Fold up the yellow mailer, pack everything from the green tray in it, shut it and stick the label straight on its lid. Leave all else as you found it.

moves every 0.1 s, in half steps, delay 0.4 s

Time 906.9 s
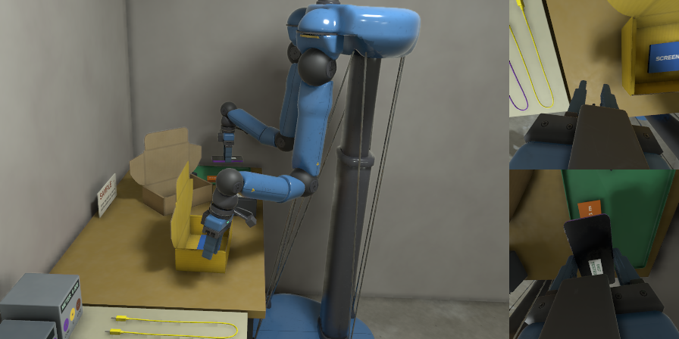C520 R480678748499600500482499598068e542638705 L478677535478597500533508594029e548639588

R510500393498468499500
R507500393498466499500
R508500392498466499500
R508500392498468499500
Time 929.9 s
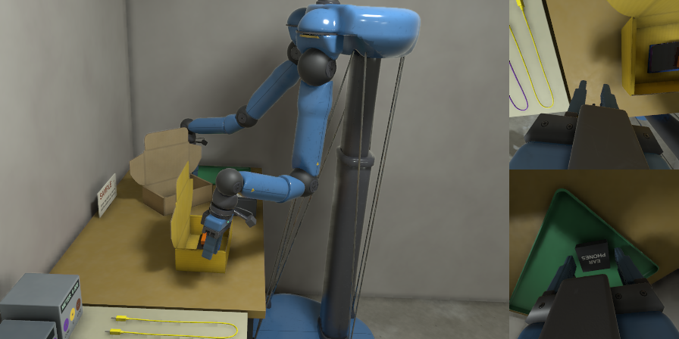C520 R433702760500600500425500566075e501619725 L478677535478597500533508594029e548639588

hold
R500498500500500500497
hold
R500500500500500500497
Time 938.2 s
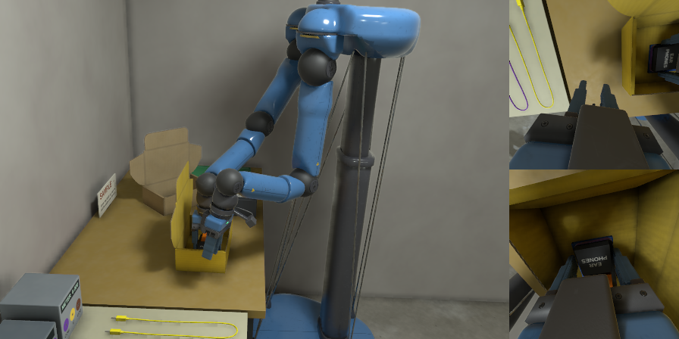C520 R472700581500600500400500504068e512607641 L478677535478597500533508594029e548639588

R506430549499514502500 L504492545
R508452576499522502500 L504492548
R508478596498528503500 L503492550
R510490607496532505497 L503492550
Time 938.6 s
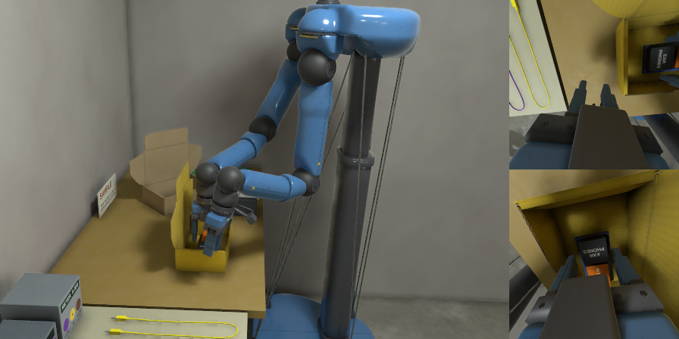C520 R472689581500600500400500505068e516613646 L478677539478597500533508594029e550639590

R510490610498532506500 L506492549501500498500
R512492611499532504497 L506492549
R510492610498534503500 L504494548
R510490607498534503497 L504494548
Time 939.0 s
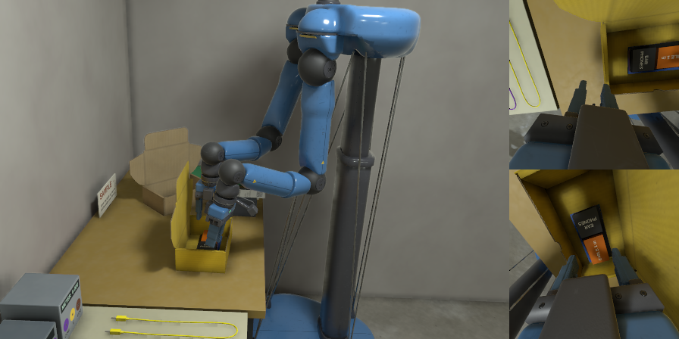C520 R473678596497600498402498520065e523626662 L479675550478597500533508594029e556639594

R510490607499532504500 L503492550
R510492610499532504497 L503492550
R510492610498532506500 L504494548
R510490607498532506497 L504494548
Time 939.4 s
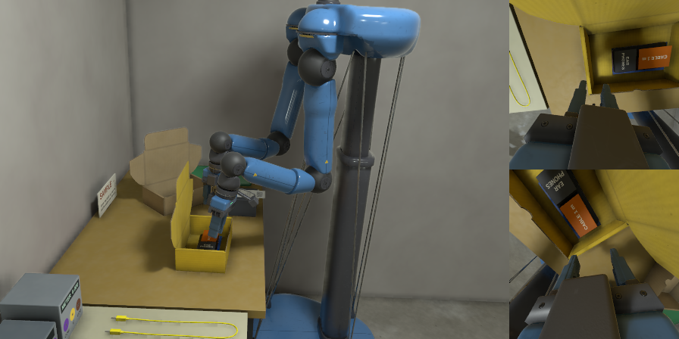C520 R475676620493600496410495543059e533635680 L480673561478598500533508594029e561638596

R510490607498532503500 L504492548
R510490607498532503497 L504492548
R510490607498532506500 L504492548
R509490609498532506497 L504494548
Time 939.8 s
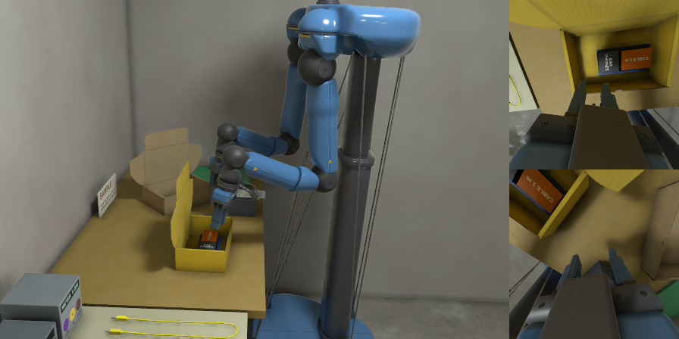C520 R477674647487599496425493566050e548639697 L480672573478598500533508594029e567637595

R510490610499532504500 L504494548501500498500
R510490610499532504497 L504492548
R508492603498532506500 L503492547
R505496566499520504497 L503496530
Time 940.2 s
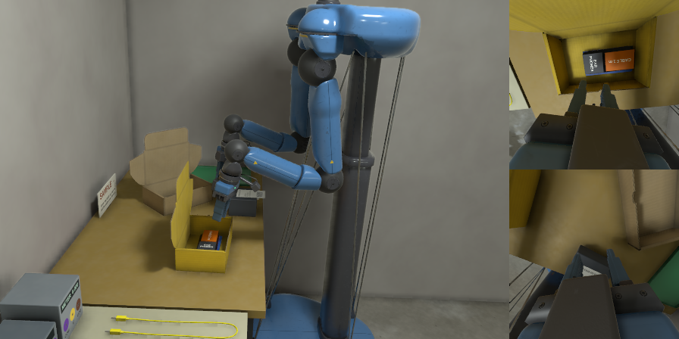C520 R479671668484599496441493581047e558638702 L481670583478598500533508594029e569637594

R502498524
R499500502503502500497 L500500500
R498500499
R500500500500500500497
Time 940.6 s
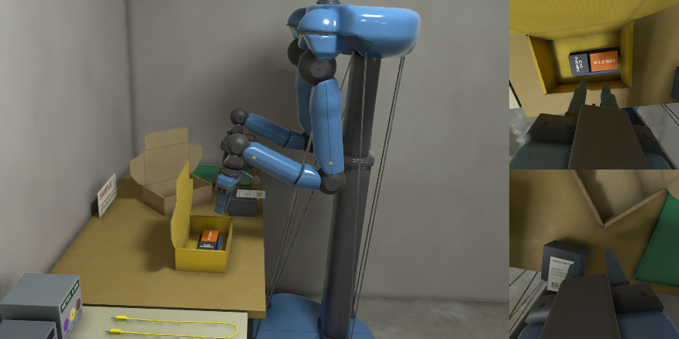C520 R481669692480598498463494593041e569637701 L482669593479598500533507594029e570637590

hold
hold
R500492500e497492500 L502490501e500492500
R500474500e497476500 L500474500e500476500
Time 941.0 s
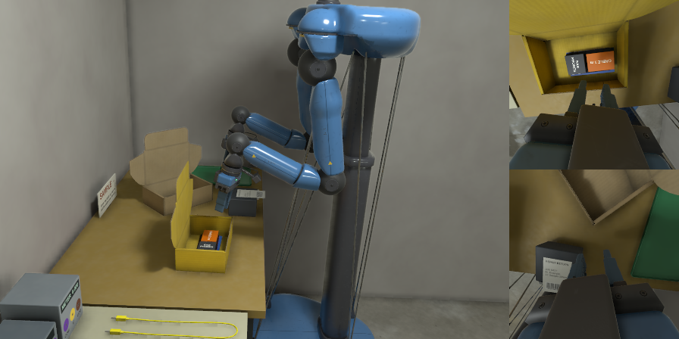C520 R481669695479598500466493594035e569637700 L482669595479598500533507594029e570637590

R500460500e497464500 L500460500e497462500
R500452500500500500497e496460499 L500452500e497460500
R500452500e496460499 L500452500e497460500
R500460500e500460500 L500460500e500460500
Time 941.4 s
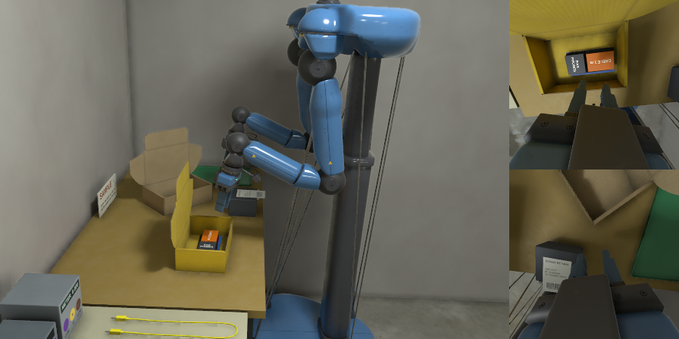C520 R482668695479598499466493594032e569636700 L482668595479598500533507594029e570636590

R500476500e504462501 L500476500e504462501
R500492500e504480501 Le503478500
hold
hold
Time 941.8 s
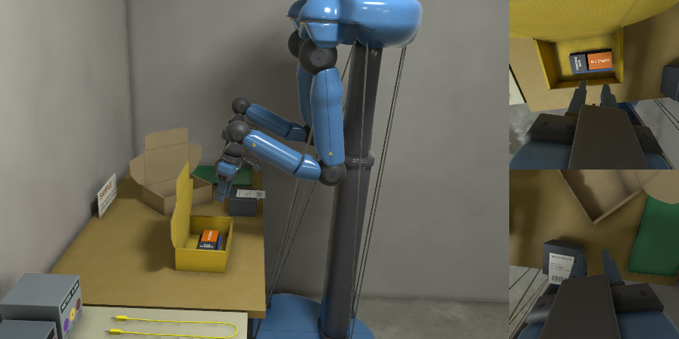C520 R481658695479598499466493594031e569628700 L482658595479598500533507594029e569628590

hold
L500498500
hold
B498505500
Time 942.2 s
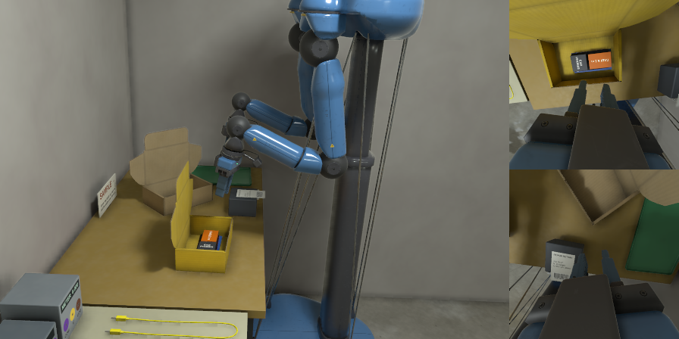C520 R481655695479598499466493594029e570623700 L482655595479598500533507594029e570623590

B496511499
B494518498
B492524498
B490530498
B488534497
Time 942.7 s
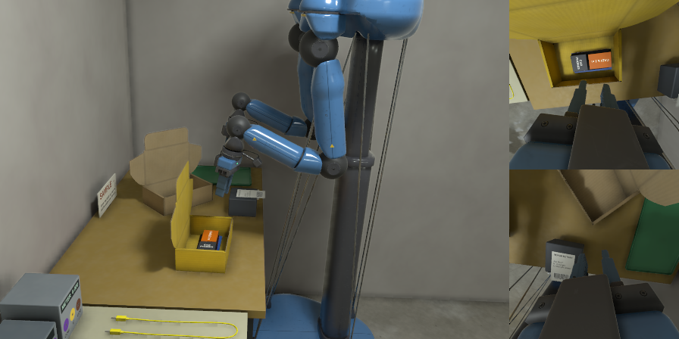C520 R482655694479598499466493594029e570623699 L482655594479598500533507594029e570623589

B487538496
B486541496
B485543497
B485544497
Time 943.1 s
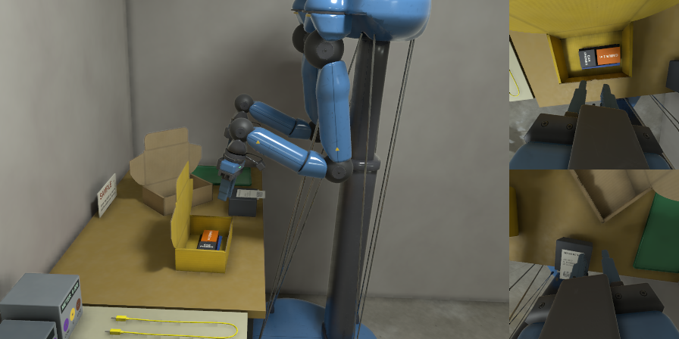C520 R486655683479598499467493594029e575623685 L486655583479598500533507594029e575623575

B485545496
B484546496
B484545496
B486542496
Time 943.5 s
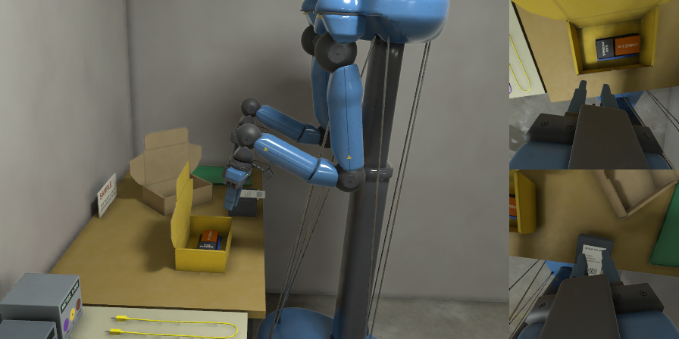C520 R492655668479598500467493594029e580623671 L491655568479598500534507594029e579623561

B487539496
B488535497
B489530498
B491525498
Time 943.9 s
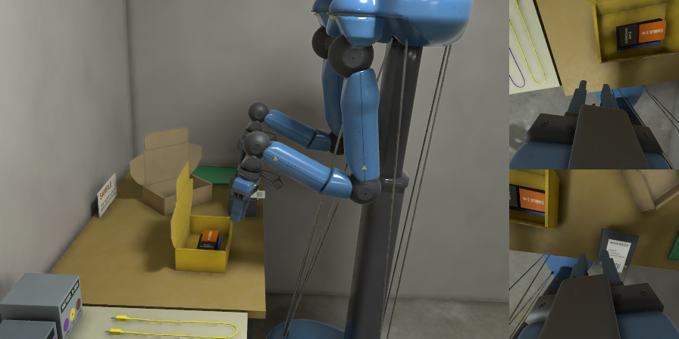C520 R499655648479598500469493595029e588623651 L497655548479598501536507593029e585623541

B493520498
B496514499
B498508500
hold
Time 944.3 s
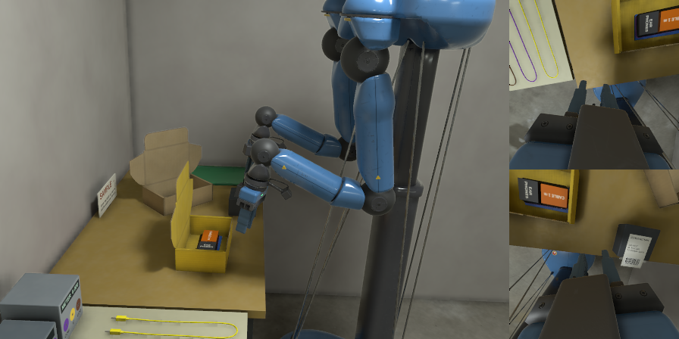C520 R505655633479598500470493595029e593623635 L502655532479598501536507593029e589623525

hold
hold
hold
hold
